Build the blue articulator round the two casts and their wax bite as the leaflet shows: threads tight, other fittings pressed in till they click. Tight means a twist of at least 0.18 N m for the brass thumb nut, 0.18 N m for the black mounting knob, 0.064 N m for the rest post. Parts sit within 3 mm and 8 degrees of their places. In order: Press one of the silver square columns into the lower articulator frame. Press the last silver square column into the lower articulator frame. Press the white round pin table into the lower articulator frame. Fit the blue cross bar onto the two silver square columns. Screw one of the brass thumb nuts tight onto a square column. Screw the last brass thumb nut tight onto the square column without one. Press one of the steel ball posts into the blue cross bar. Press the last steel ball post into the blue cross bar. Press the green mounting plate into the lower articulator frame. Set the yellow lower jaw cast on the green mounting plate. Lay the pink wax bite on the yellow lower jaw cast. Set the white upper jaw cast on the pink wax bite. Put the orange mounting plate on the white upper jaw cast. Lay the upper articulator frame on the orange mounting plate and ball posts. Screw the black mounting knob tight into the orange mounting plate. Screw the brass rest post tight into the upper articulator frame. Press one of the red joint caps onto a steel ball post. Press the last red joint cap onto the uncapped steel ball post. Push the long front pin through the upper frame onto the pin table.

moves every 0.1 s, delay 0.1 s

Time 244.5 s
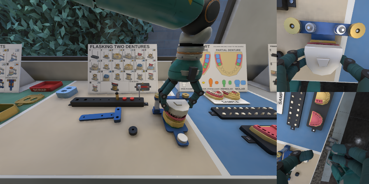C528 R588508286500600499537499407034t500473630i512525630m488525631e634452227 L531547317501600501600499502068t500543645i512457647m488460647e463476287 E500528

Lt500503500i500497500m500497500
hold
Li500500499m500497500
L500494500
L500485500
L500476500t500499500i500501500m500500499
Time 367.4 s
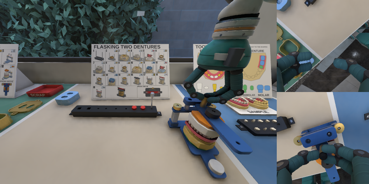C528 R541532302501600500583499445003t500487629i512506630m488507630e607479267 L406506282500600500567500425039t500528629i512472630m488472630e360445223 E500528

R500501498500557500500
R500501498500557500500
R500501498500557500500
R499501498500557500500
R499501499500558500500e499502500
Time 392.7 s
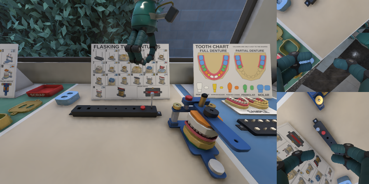C528 R500519325500600500444500417030t500476630i512523631m488523631e564465286 L406505282500600500567500425039t500528629i512472630m488472630e360445223 E500528

R500559499500500500500
R501551500
R501540500
R500526499
R500511500
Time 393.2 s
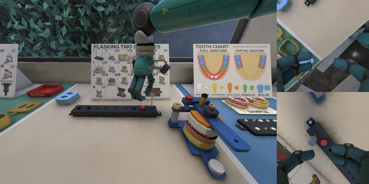C528 R500546325500600499443499418030t500476630i512523631m488523631e563478286 L406505282500600500567500425039t500528629i512472630m488472630e360445223 E500528

hold
R500500500
hold
R500507499
R500518499
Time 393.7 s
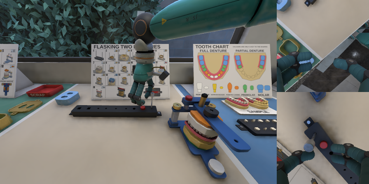C528 R500549325500600500443500418030t500476630i512523631m488523631e563479285 L406505282500600500567500425039t500528629i512472630m488472630e360445223 E500528

R499523499
R499520499501499500500
R500512500
hold
R500501500
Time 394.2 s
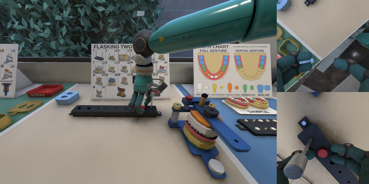C528 R500557325500600500444500417030t500476630i512523631m488523631e562483285 L406505282500600500567500425039t500528629i512472630m488472630e360445223 E500528

Rt500506500i500495500m500494500
hold
Ri500495500m500494500
Rt500503500i500495500m500494500
Ri500495500m500494500
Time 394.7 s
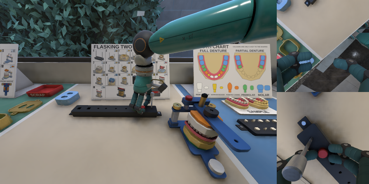C528 R499557325500600500444500417018t500482630i512517631m488517631e562483285 L406505282500600500567500425039t500528629i512472630m488472630e360445223 E500528

Rt500503500i500495500m500494500
Rt500503500i500495500m500494500
Rt500499499i500495500m500499499
Ri500495500
Ri500495500
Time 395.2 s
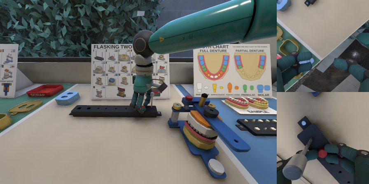C528 R499557325500600500444500417012t500482630i512510631m488513631e562483285 L406505282500600500567500425039t500528629i512472630m488472630e360445223 E500528

Rt500502499i500499499m500498499
Rt500507497i500496497m500494497
Rt500509496i500495496m500493497
Rm500492496
Rt500509496i500493496m500491496
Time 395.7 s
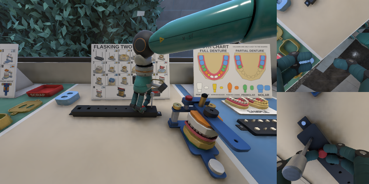C528 R499557325500600500444500417010t500484629i512509631m488513631e562483285 L406505282500600500567500425039t500528629i512472630m488472630e360445223 E500528

R500498501m500490495
R500489501t500510496i500492496
R500477500500497500500t500509495m500489494
R500463500500487500500t500510495i500491495
R501453499499477500500t500509495i500492495
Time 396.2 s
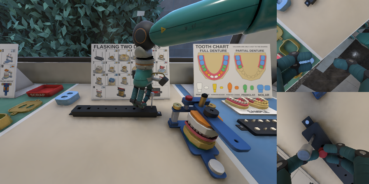C528 R500548325500600501451500413010t500484629i512509631m488513632e563478286 L406505282500600500567500425039t500528629i512472630m488472630e360445223 E500528

R505444498499471499500
R514445495500469499500t500510495i500491495m500488493
R530454491500468500500t500511494i500490494m500487492
R544467486499468500500t500512493i500489493m500486491
R553482482499468500500t500513492
